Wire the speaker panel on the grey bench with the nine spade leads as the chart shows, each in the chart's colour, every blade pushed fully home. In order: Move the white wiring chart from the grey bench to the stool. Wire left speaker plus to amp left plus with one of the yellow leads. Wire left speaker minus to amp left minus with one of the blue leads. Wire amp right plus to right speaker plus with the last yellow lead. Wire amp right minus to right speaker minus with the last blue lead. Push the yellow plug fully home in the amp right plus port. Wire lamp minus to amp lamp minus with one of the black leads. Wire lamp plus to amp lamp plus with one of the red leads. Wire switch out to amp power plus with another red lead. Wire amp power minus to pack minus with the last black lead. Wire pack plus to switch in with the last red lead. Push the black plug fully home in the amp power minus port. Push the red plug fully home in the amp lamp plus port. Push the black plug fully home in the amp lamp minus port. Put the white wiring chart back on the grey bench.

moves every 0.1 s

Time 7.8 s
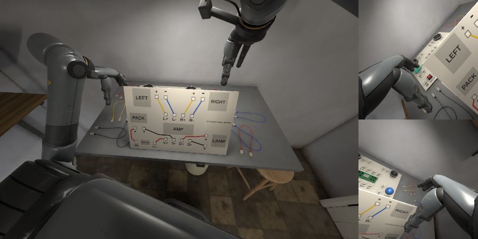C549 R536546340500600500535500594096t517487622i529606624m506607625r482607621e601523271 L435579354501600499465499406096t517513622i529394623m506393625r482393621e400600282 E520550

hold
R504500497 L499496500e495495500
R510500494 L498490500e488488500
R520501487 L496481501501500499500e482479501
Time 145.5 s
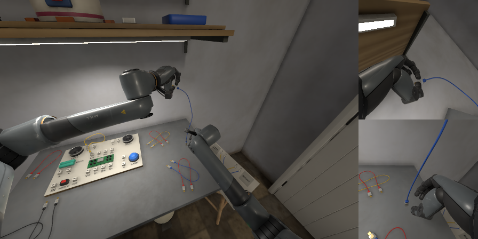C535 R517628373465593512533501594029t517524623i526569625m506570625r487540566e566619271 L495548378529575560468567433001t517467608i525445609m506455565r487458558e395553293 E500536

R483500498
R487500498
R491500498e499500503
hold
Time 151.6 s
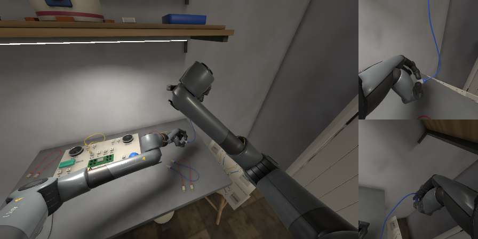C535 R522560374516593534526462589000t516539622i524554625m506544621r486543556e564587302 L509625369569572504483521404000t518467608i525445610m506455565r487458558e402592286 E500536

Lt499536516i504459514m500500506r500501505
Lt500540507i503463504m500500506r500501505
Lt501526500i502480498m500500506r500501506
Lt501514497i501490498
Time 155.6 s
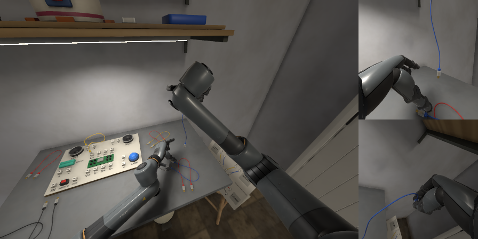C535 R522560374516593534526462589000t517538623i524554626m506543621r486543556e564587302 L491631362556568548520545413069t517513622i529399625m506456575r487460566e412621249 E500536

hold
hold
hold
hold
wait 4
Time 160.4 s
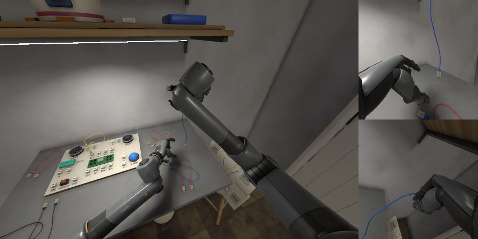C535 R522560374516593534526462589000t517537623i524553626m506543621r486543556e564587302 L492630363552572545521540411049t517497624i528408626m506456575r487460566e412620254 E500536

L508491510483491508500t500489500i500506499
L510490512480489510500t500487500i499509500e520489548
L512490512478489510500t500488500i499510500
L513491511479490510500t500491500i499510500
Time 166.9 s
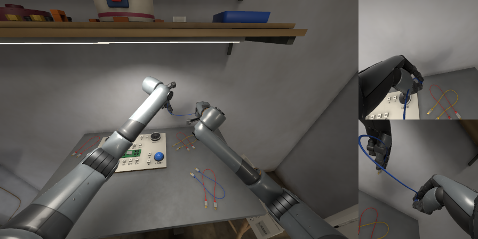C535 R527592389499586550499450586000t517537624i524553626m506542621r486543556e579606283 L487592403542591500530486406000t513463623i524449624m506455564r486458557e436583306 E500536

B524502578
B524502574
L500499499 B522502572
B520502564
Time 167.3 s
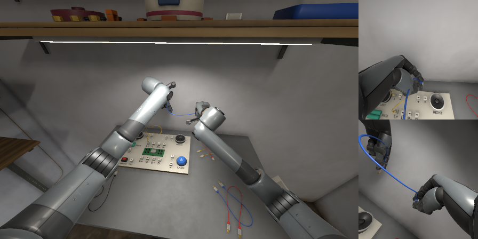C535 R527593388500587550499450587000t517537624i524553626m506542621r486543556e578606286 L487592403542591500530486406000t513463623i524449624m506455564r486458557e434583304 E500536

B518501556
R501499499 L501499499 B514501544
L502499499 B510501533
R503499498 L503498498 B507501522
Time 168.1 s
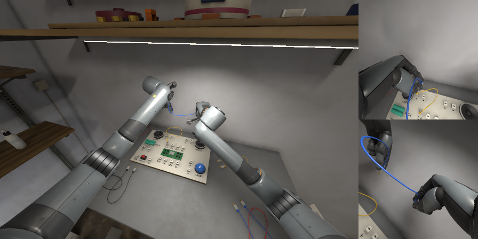C535 R527592388500587550499450587000t517537624i524553626m506542621r486543556e579606283 L488592403542591500530486406000t513463623i524449624m506455564r486458557e437583305 E500536

hold
hold
hold
hold
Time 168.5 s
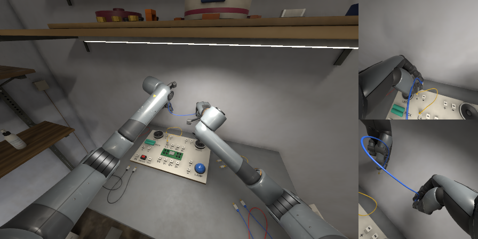C535 R527593388500586550499450586000t517537624i524553626m506542621r486543556e580606283 L488592403542591500530486406000t513463623i524449624m506455564r486458557e437583305 E500536

R500507499 L500507499
R499515499 L499516499
R497527499 L498529499
R496536500500499500500 L497541499
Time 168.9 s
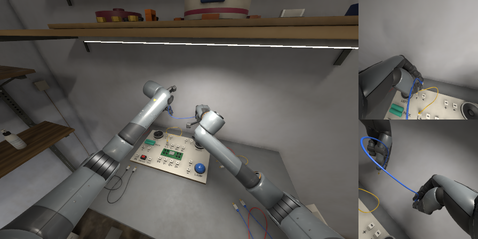C535 R527597388500586550499450586000t517537624i524553626m506542621r486543556e579608280 L487597403542591500530486406000t513463623i524449624m506455564r486458557e436586304 E500536

R497543500 L497552499
R497542499 L497555499
R498536499 L497553498
R499526499e501505492 L498547498
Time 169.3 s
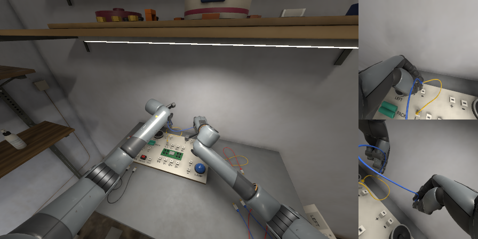C535 R525616388499587550499450587000t517537624i524553626m506542621r486543556e578613274 L486621403542591499530485406000t513463623i524449624m506455564r486458557e436595298 E500536

R500518499 L499538498
R500510500 L499527499
R500505500 L500518500
R500501500 L500510500
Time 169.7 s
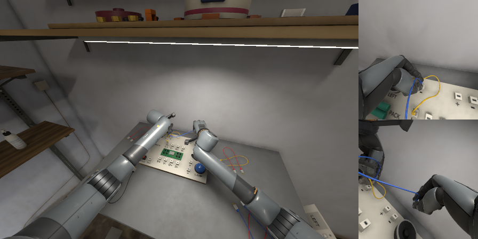C535 R525621388499587550499450587000t517537624i524553626m506542621r486543556e578614273 L486634403542591499530485406000t513463623i524449624m506455564r486458557e437599296 E500536

L500505499
hold
hold
L500499500
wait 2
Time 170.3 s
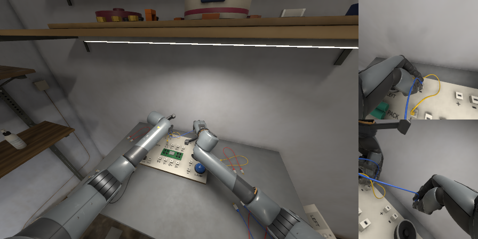C535 R525622388499587550499450587000t517537624i524553626m506542621r486543556e578614273 L486636403542591500530486406000t513463623i524449624m506455564r486458557e437599296 E500536

L499500500499498500500
L499501501499497501500
L499501501498496501500
L499502501498496500500
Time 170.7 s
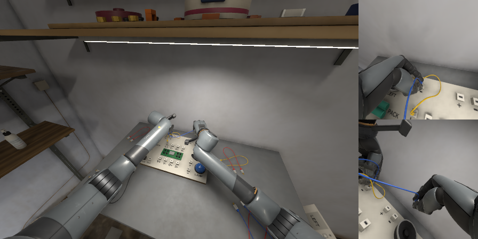C535 R525622388499587550499450587000t517537624i524553626m506542621r486543556e578614273 L486636403541591500533485407000t513463623i524449624m506455564r486458557e438599296 E500536

L499502501
L499502500
L499502500
L499502500
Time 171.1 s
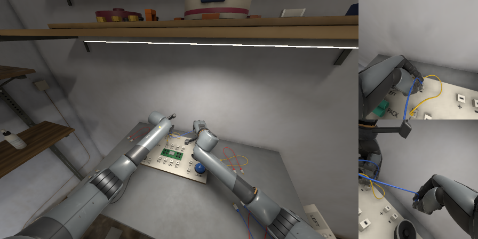C535 R525622388499587550499450587000t517537624i524553626m506542621r486543556e578614273 L485637403542591500536483408000t513463623i524449624m506455564r486458557e439599296 E500536

hold
hold
L500501500
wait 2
L500502500
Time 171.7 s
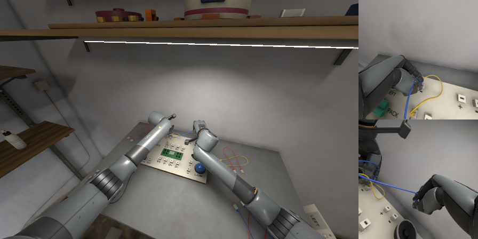C535 R525622388499587550499450587000t517537624i524553626m506542621r486543556e578614273 L485637403542591500536484408000t513463623i524449624m506455564r486458557e439599296 E500536

L500504500
L500506500
L500508500
L500509500499500501500
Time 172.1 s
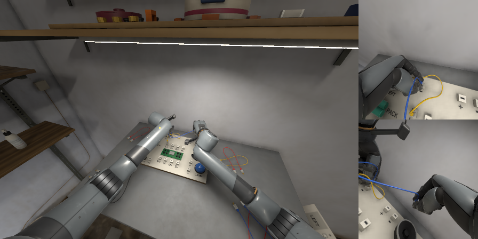C535 R525621388499586550499450586000t517537624i524553626m506542621r486543556e578614273 L485638404542591500536484408000t513463623i524449624m506455564r486458557e439599297 E500536

L500510500
L500512500
L500514500
L500514500
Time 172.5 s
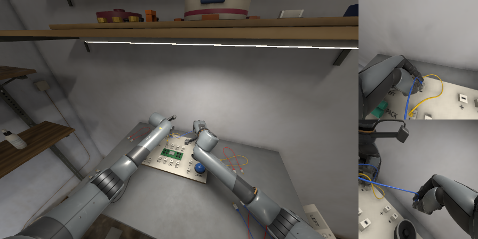C535 R525621388499586550499450586000t517537624i524553626m506542621r486543556e578614273 L485639404541591500536484408000t513463623i524449624m506455563r486458557e439599297 E500536

L500515499
L500517499
L500502503499500500500
hold
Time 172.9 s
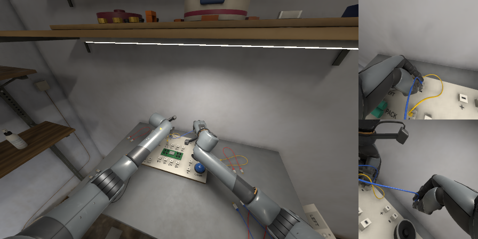C535 R525621388499586550499450586000t517537624i524553626m506542621r486543556e578614274 L485639404540592500536485408000t513463623i524449624m506455563r486458557e440599298 E500536

hold
L499503500
hold
hold
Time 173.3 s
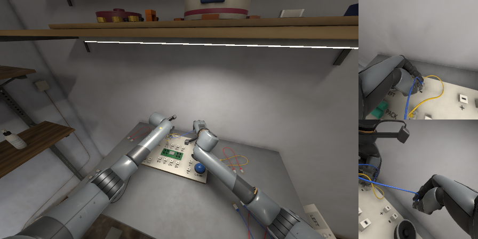C535 R525621388499586550499450586000t517537624i524553626m506542621r486543556e578614273 L485639404540592500536485408000t512463623i524449624m506455563r486458557e440598297 E500536

hold
Lt506485495i499513494m500500501
L499502501t505495498i500502498m500501505r500501504
L497499501t505505500i501490500m500502508r500501505
L495495501t504509501i501486501m500500507r500503507
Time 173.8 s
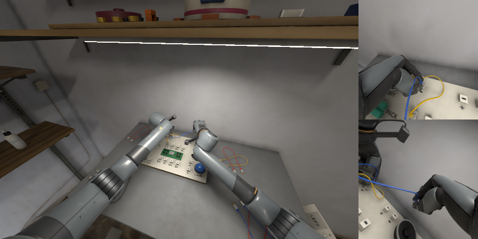C535 R525621388499586550499450586000t517537624i524553626m506542621r486543556e578614273 L485639404540592500536484408000t513464623i524448624m506457565r487458559e439599297 E500536

L492487501t503510501i501486501m500499508r500501507
L489480500i501489501m500499507
R500498499500501500500 L488469500501501500500t500502500m500500504
R501495499499502501500 L488462500502502500500
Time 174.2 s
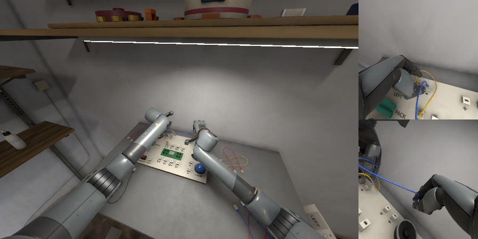C535 R526621388499587550499450587000t517537624i524553626m506542621r486543556e578614272 L481630404540591500535485408014t517474623i526431625m506456576r487460567e436598297 E500536

R501488499497505504500 L489456500504505501500
R500482498496508507500 L490456500506509502500i500503500
R493478497494513510500 L487460500510513504500i500504500
R485477496492517513500 L483467499513517505500
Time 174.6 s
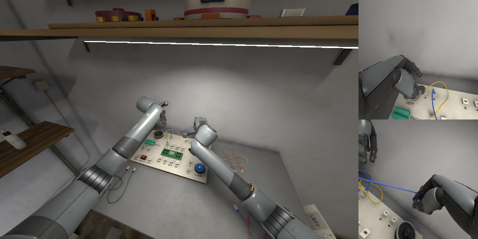C535 R525615387496589545515456589000t517537624i524553626m506542621r486543556e573614275 L475612404538593505524495403012t517473623i525433625m506456575r487459567e429595298 E500536

R472482495490519514500e461495520 L479477499515519505500i500502500e471500491
R462490493490520514500e465487525 L475484499516520505500
R457499493490520514500e474482526 L472493499516520505500
R460508493490519514500e479480524 L471497499516520505500
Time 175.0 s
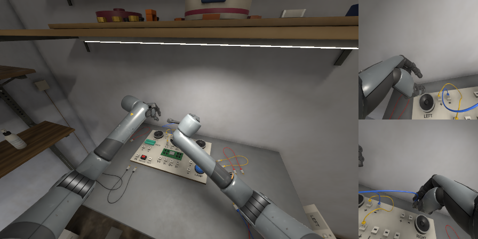C535 R512610384489593536544472586000t517537624i524553626m506542621r486543556e559610285 L467605404534593514498516401011t517473623i525434625m506456575r487459567e417596293 E500536

R466519494491518514500e484483519 L471501499516521506500
R473529496492516512500e490487513 L472504499515521506500
R478538497494512509500e496489510 L475514499515520505500
R481541498495508507500e500490509 L480522500515519505500
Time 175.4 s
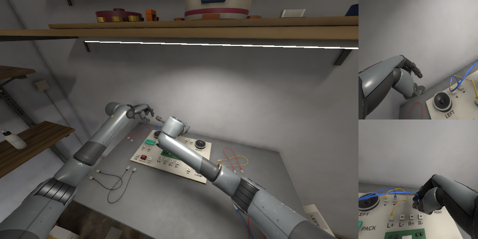C535 R498620382479594528568493573000t517537624i524553626m506542621r486543556e554603292 L455606404532591526466537413011t517473623i525435625m506456575r487459567e407595287 E500536

R484536499497505505500e501490509 L491529500514517505500
R487527500498503503500e497493506 L500532499511515504500
R491518500 L505527499508511503500
R494510499 L505518499505507502500
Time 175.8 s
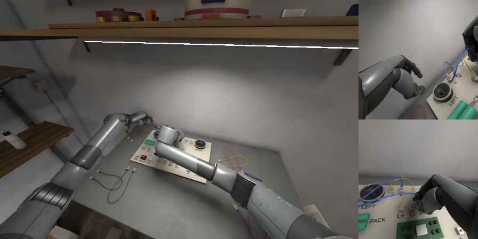C535 R491635382475593526573500568000t517537624i524553626m506542621r486543556e553601294 L452619404535587535443549434011t517473623i525435625m506456575r487459567e407597285 E500536

R497504499 L503510499
L501503499501501501500
R500500500
L500500500500500500500
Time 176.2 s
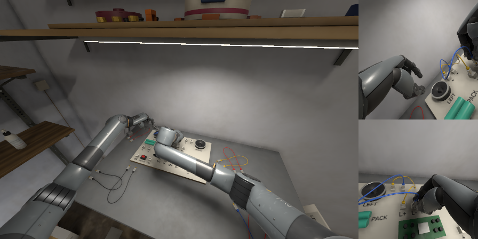C535 R490636382475593526573500568000t517537624i524553626m506542621r486543556e552601294 L453622404535586537441550437011t517473623i525435625m506456575r487459567e407598285 E500536

hold
hold
hold
R502501501500499500500
